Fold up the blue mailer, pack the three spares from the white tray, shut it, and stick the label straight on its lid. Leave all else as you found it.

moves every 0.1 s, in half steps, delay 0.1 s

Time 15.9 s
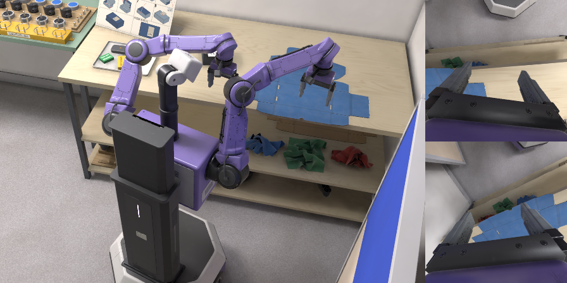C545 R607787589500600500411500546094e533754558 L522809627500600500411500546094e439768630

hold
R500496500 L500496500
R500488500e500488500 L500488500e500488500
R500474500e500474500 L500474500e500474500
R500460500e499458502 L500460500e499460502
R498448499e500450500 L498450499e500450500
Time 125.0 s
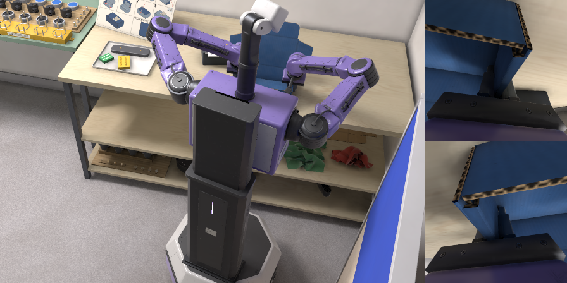C545 R602836666508591540402500519014e643750583 L542833678508591542402500519013e458757651

L500518500
L500522500
L500528500
L498530499e501518504
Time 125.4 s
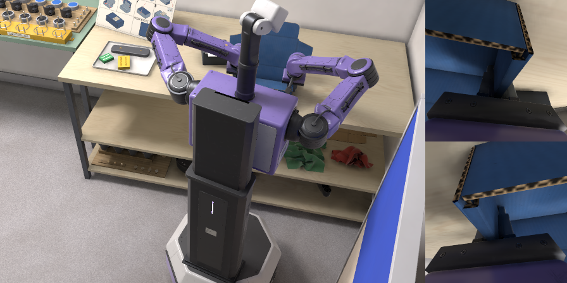C545 R602836666508591540402500519014e643750583 L542834678508590542402500519014e458757651

hold
hold
L499518502
hold
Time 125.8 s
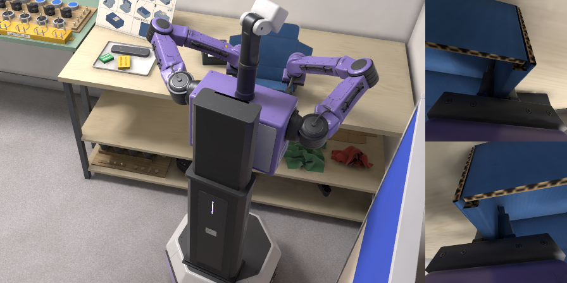C545 R602835666508591540402500519014e643750583 L542835678508590542402500519014e458758651

L499518502
R499506502502500501512 L499516502500500500512
R497498503 L499504502
R497484503 L500484500500500500500
R497462497498500499500 L497458495498500501500
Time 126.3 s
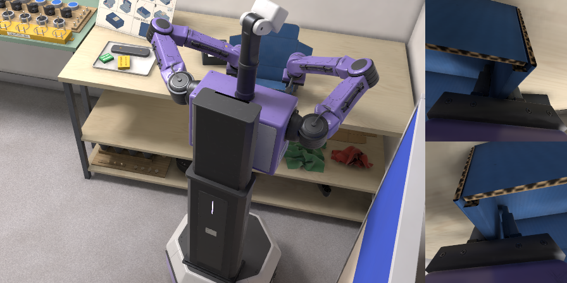C545 R602835666508591540402500519026e643750583 L542835678508591541402500519025e458758651

R498436487494500500500e504470480 L496432484493500502500
R495402467487498501500e507458467 L491400466487500502500
R498378456482496503500e510452457 L481380457482504505500
R515378454477480500500e518462453 L449388469481514509500
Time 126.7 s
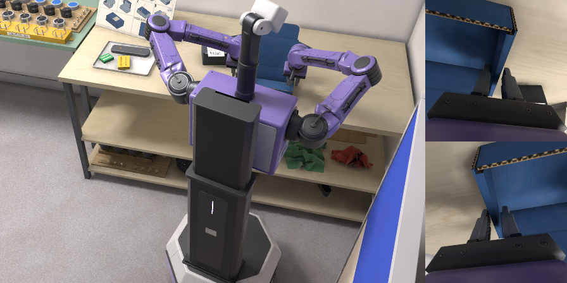C545 R601823663507593536402500518026e643745580 L541822674507593536402500519025e456754649

R541390460473462499500e525480457 L413414492482528513500
R567410469470442496500e528502467 L378446519484540518500
R586420477466430494518e525512478 L358468536484548520540
R595428481467424493500e515514492 L348486550486550521540
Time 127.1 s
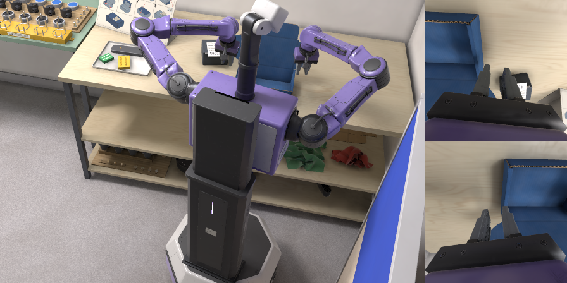C545 R609803656501598522400503494026e647740571 L525807674505596526407495536025e443752641

R595430481467424493500e503508503 L347500560486552521540
R580442483473434494500 L350512567486552521518
R562456489478450496500 L352518572486552521500
R535476493486470498500 L352520574487552523500
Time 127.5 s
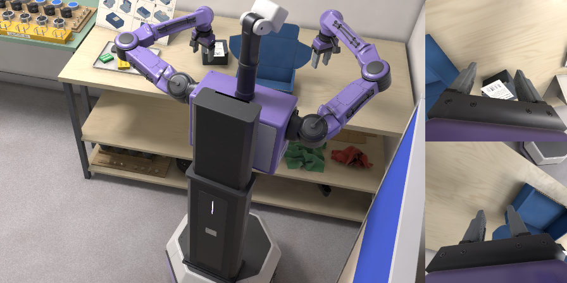C545 R625791653499600504413501452044e649742570 L498807685501599516424490565076e429763631

L352520574487554523500
R504498499 L352520574488554521500
L352520574488552521500
L352520574488552521500
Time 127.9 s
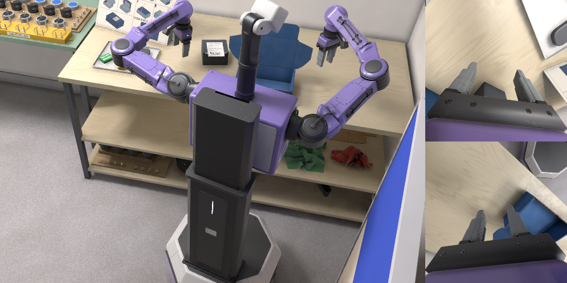C545 R628789653500600499417499444044e648742572 L473810698493599510451488586076e425768628

L352520574488552521500
L352518574488554521500
L352518574488554521500
L352520574488554521500e530494534
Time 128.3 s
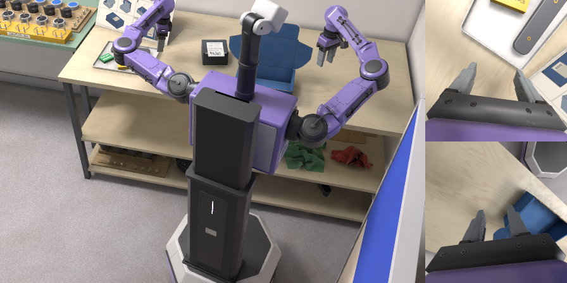C545 R628789653500600499417499444044e648742572 L443814713482598505487493599076e428767631

L354518573490552522500e537500544
L377516560493544519500e536498540
L406512546494534515500e536498535
L444506528497520510500e524498519
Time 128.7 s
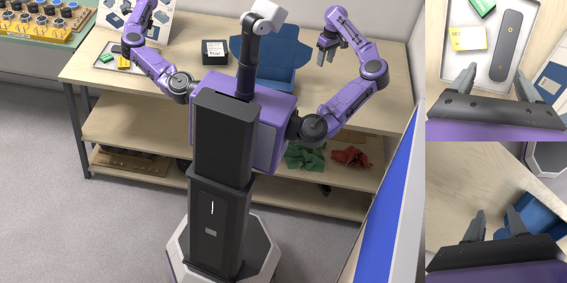C545 R628789653500600499417499444044e648742572 L423817724474597504513499599076e433766637

Le512500510
hold
hold
hold
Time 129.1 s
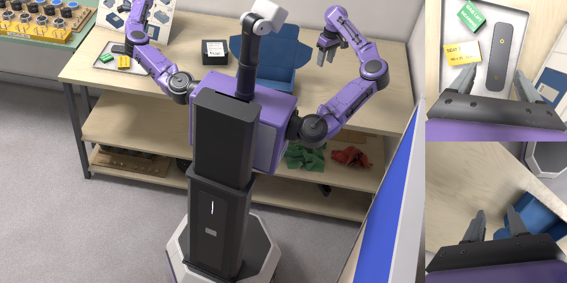C545 R628789653500600499417499444044e648742572 L418817726472596505519500598076e436766639

hold
hold
R501500498
hold
hold
R501500498
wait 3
L510516503500498500493
L518534503500496500500
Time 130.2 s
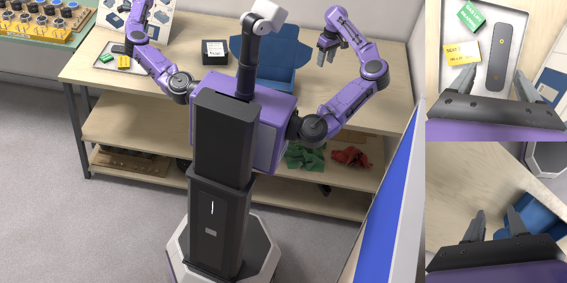C545 R628789652500600499417499444044e648742571 L418817726472596505519500598076e436766639

L526564505500494500500
L526582505500494500500
L513580506
L501562504
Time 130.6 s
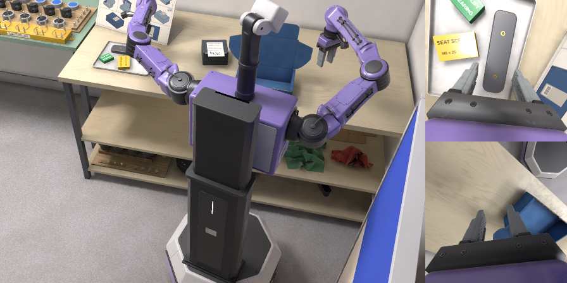C545 R628789652500600499417499444044e648742571 L422827727471596504516500599069e438768641

L495538503
L496520499
hold
L500502500
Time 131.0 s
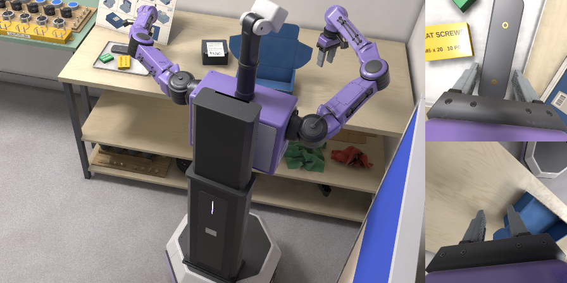C545 R628789652500600499417499444044e648742571 L422835728471596504515500599069e439770642

L500500500
L500500500500500500460
L500500500500500500460
L500500500500500500460
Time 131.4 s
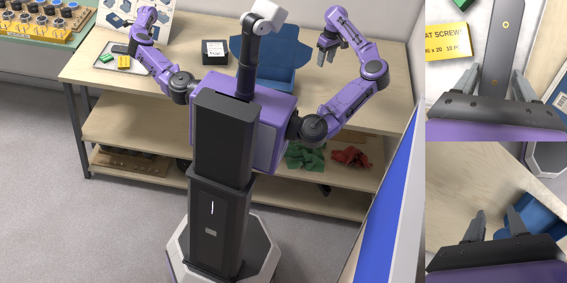C545 R628789652500600499417499444044e648742571 L422836728471596504515500599055e439770642

L500500500500500500490
L500500500500500500490
L500500500500500500490
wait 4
L505472497
L512442493e484488483
L536408477e469480470
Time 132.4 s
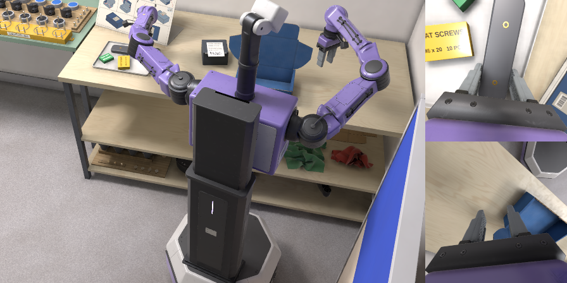C545 R628789652500600499417499444044e648742571 L422835728471596504515500599055e439770642

L564394460e462480460
L592404441
L612428428500502500500
L627456420
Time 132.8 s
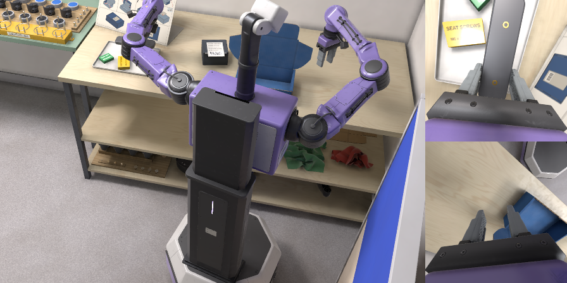C545 R628789652500600499417499444044e648742572 L431818722471596505516499599055e433767636

L636474416498502499500
L641484414
L642488412496502499500
L642488410
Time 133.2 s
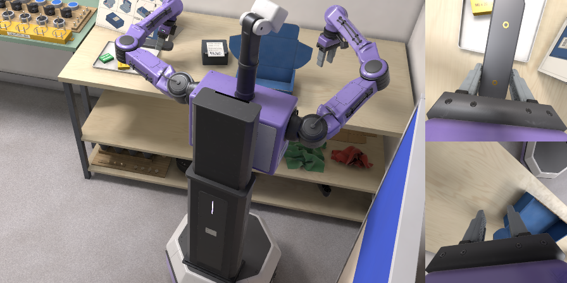C545 R628789652500600499417499444044e648742572 L455812707471596506517499599055e428766631

L640488409498502499500e520478518
L640488409e532472528
L642488412498502499500e544462535
L647488422e560450544
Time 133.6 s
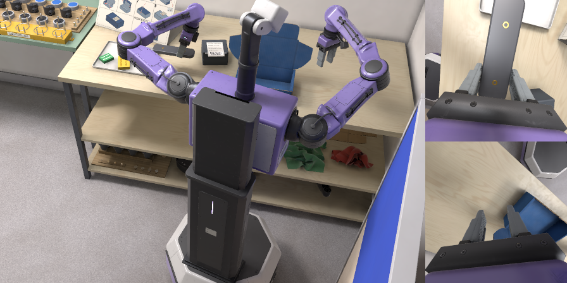C545 R628789652500600499417499444044e648742572 L483810689471596506518499598055e433761635

L650492435498502499500e583442553
L657496452e606442559
R500500500 L662498465e625446559
L667500471e639454552
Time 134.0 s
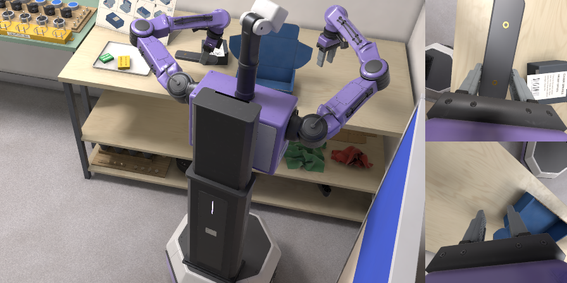C545 R628789652500600499417499444044e648742571 L506809679471595506519499598055e445753642

L668500473e646464542
L667500475e651474531
L667500475e655484519
L667500475e656494507
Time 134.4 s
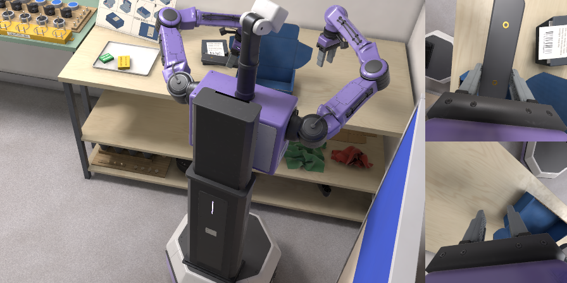C545 R628789652500600499417499444044e648742572 L535808674471595505519500598055e470746650

L665504475e657504495
L657516474e649518487
L640536476e636534483
L601580481e600556491
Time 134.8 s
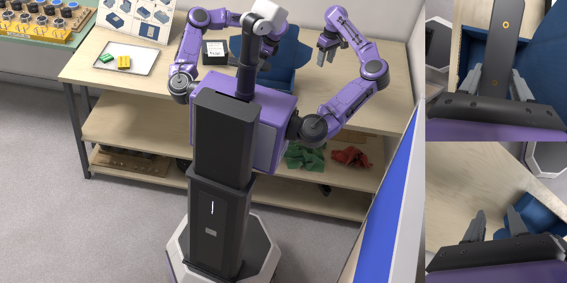C545 R628789652500600499417499444044e648742571 L567810669471595505519500598055e504747649

L562616489e565568500
L526624495e533568507
L511602499e516558509
L502566499
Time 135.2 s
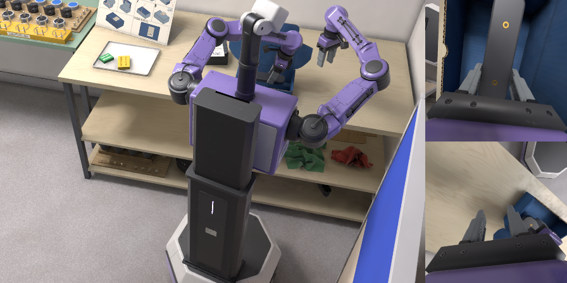C545 R628789652500600499417499444044e648742571 L578828668471596505519500598055e513759650

L501540498
L501520498
L500510500
L500504500
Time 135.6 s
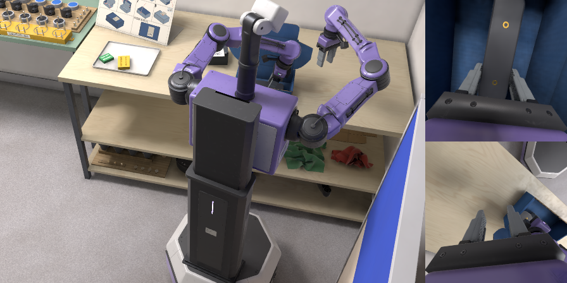C545 R628789652500600499417499444044e648742571 L578836667472596506519500598055e514762650

hold
hold
hold
L500500500500500500512
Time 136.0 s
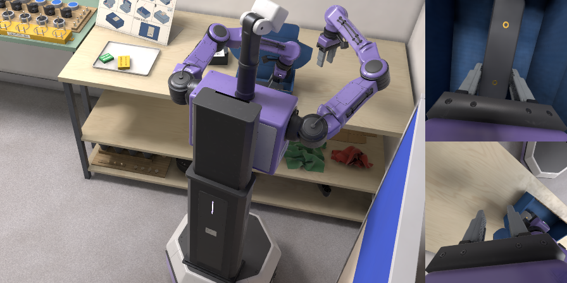C545 R628789652500600499417499444044e648742571 L578836667471596506519500598055e514762650

hold
hold
hold
L500486500
L500460500
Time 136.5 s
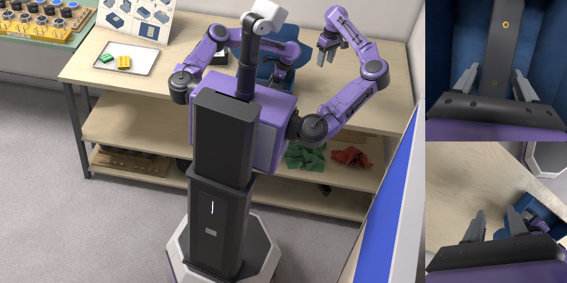C545 R628789652500600499417499444044e648742571 L578836668471596506519500598067e514762650

L498422499
L496388499e486442490
L474382503498504499500e464438496
L440404508498512499500e429448507
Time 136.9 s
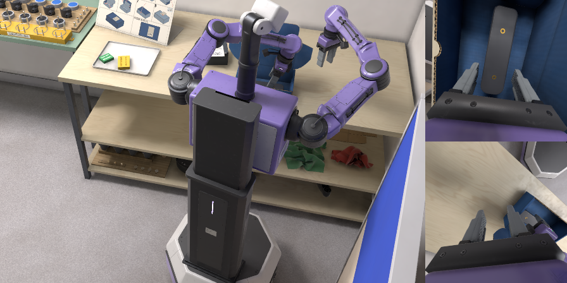C545 R628789652500600499417499444044e648742571 L578822667472596506519499598067e511752649

L398438514496520499509e391462519
L368468518496526499500e360480522
L350484522496530499500e341498519
L344492520496532499500e334512506
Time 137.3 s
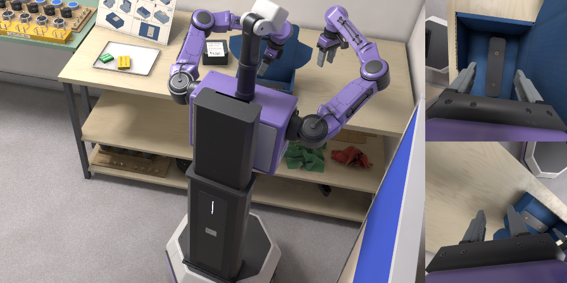C545 R628789652500600499417499444044e648742571 L563811670474596508529500596076e495747652

L343494519496532499500e334522492
L343494519494532498500e336530476
L342494521494532498500e342540463
L342496521496530499500e348548448
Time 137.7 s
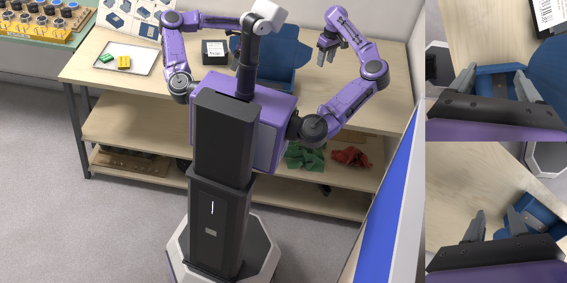C545 R628789652500600499417499444044e648742571 L536810674478597511547501588076e466751651

L343500524496530499500e360556437
L344506528496532499500
L344510534496532499500
L344512536496532499500
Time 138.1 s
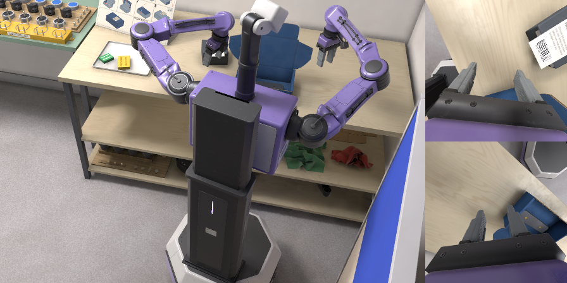C545 R628789652500600499417499444044e648742571 L508809678482598513564502577076e439760641

L344512536496530499500
L344512536496532499500
L346514537496532499500
L345514539496532499500
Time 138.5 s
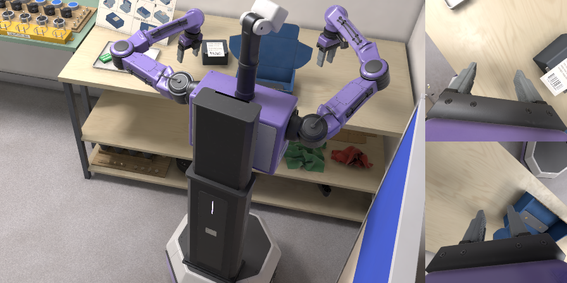C545 R628789652500600499417499444044e648742571 L481811685487598514578502563076e423771625

L343514538496530499500
L343512538496530499500
L344512536496532499500
L344512536499532498500
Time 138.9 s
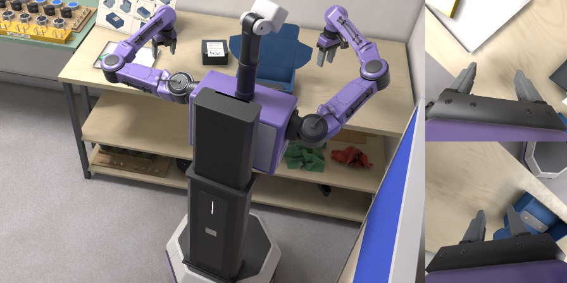C545 R628789652500600499417499444044e648742571 L453813692491599513588502547076e417778614

L344514536499532498500
L346514537499530498500
L360512533498528499500
L387510526498522499500
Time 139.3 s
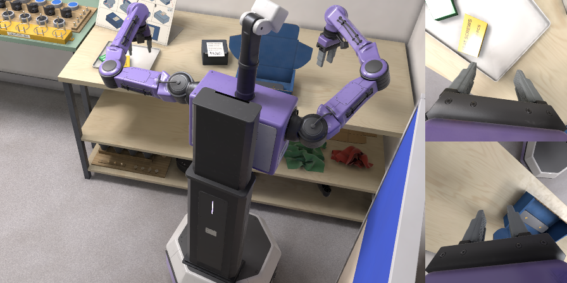C545 R628789652500600499417499444044e648742571 L426815699496599513596500528076e416780611

L423506515499516502500
L460502509
L484500504
hold
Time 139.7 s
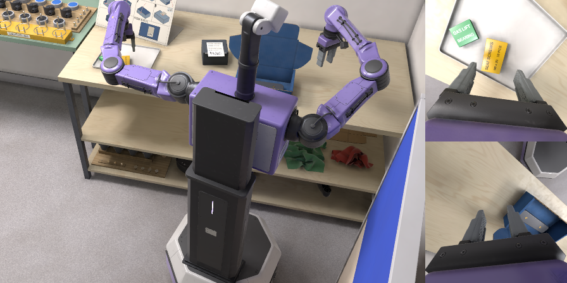C545 R628789652500600499417499444044e648742571 L410817703498599512598499518076e417779614

L500500500500500500500
L500500500
hold
hold
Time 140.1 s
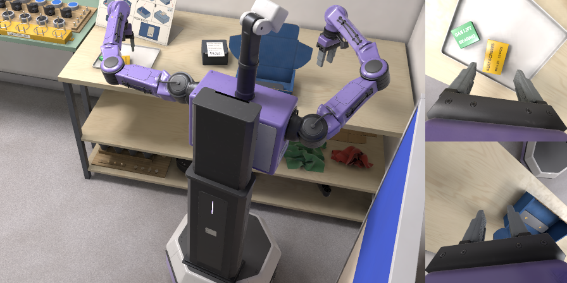C545 R628789652500600499417499444044e648742571 L410817703498599512598500517076e417779614

L498518499500502500493
L498538501
L496570505500504500500
L495586509
L493584509
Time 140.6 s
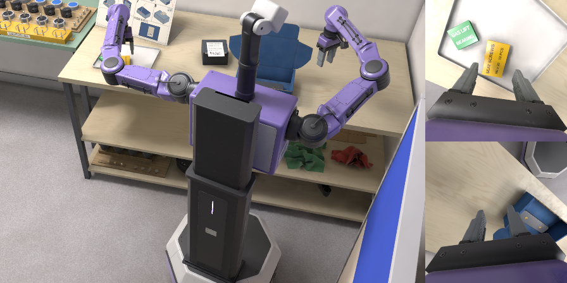C545 R628789652500600499417499444044e648742571 L410822703498599512599500516069e417779614

L496566507
L499540504502502501500
L500522500
L500508500
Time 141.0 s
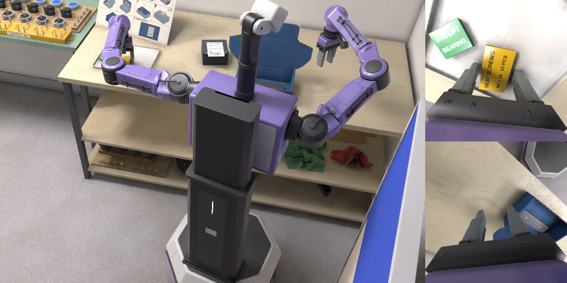C545 R628789652500600499417499444044e648742571 L409835705498599512599500515069e418780614

L500504500500500500500
hold
L500500500500500500460
L500498500500500500460
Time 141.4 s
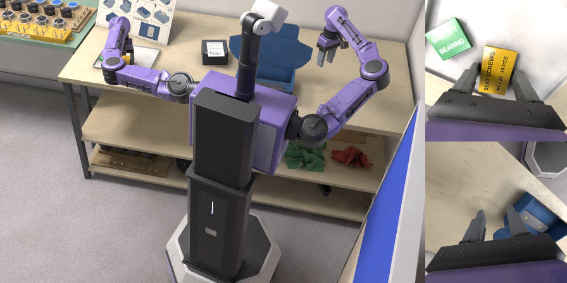C545 R628789652500600499417499444044e648742571 L409837705498599512599500515069e418780614

L500498500500500500460
L500498500500500500490
L500498500500500500490
L500498500500500500490
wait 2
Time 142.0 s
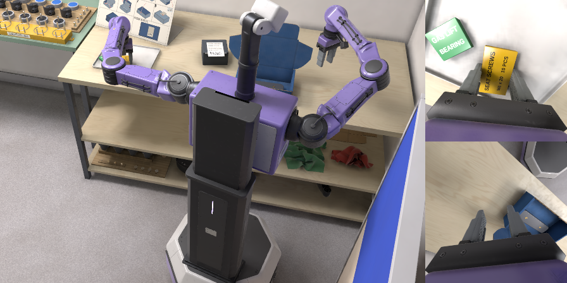C545 R628789652500600499417499444044e648742571 L409836705498599512599500515054e418780614

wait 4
L501498498
hold
hold
hold
L504472499500498500500
L514444496500494500500
L545412488500482500500
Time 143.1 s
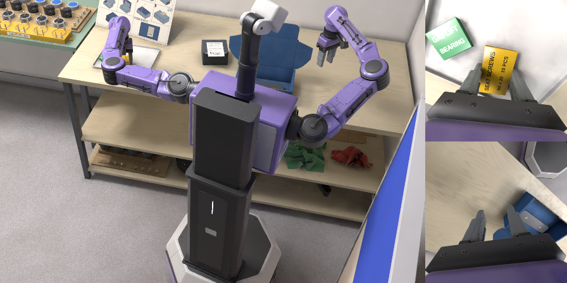C545 R628789652500600499417499444044e648742571 L409834705498599512599500515054e417780614

L577398478500468500500
L610406471500456500500
L631428465498450499500
L646456461498446499500
